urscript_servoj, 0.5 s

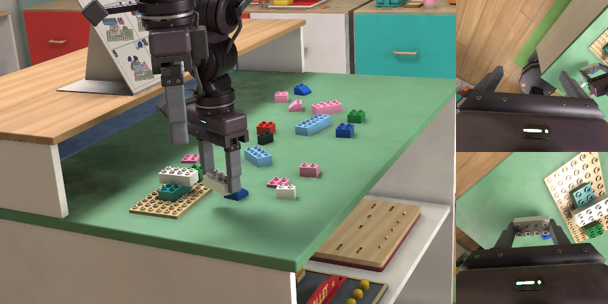R joints 88 1 -112 66 -69 6 110, 505 17 59, 0 0 -100, 72 -69 0, 63. L joints 126 46 -128 98 -76 23 151, 492 283 246, 0 0 -100, 26 -97 0, 110. Torso joints 716. Base. Camera 241 1167 519, 20 -92 -33, -98 -18 -8
servoj([1.5275, 0.0233, -1.9480, 1.1583, -1.2057, 0.1126, 1.9274]) # right
rq_move(109) # right
servoj([2.1949, 0.8057, -2.2334, 1.7021, -1.3325, 0.3930, 2.6325]) # left
rq_move(0) # left
set_torso([0.716])
set_base([0.000, 0.000, 0.0000])

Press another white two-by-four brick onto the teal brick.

servoj([1.5984, -0.1214, -2.1654, 0.7443, -1.1612, 0.4537, 1.2990]) # right
rq_move(132) # right
servoj([2.1890, 0.8101, -2.2239, 1.7025, -1.3389, 0.3880, 2.6308]) # left
set_base([0.000, 0.000, 0.0004])
